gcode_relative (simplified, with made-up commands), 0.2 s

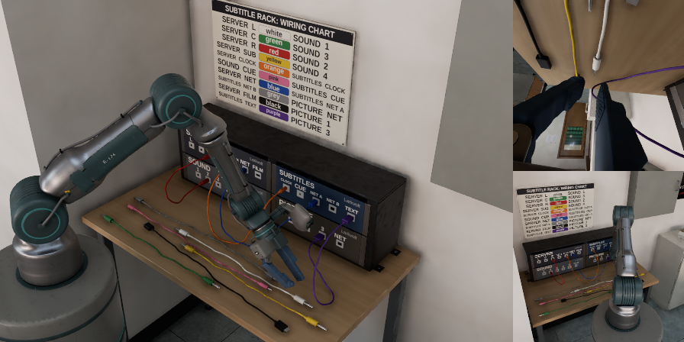R 405 -508 78, -9 -68 -73, 94 -29 16, 24. Base. Camera -738 -980 1170, 76 40 -52, 46 -89 -1

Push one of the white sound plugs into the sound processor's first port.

G91 G1 X-0.1 Y-7.2 Z-23.0 A-7.6 B1.8 C0.9 S24.0
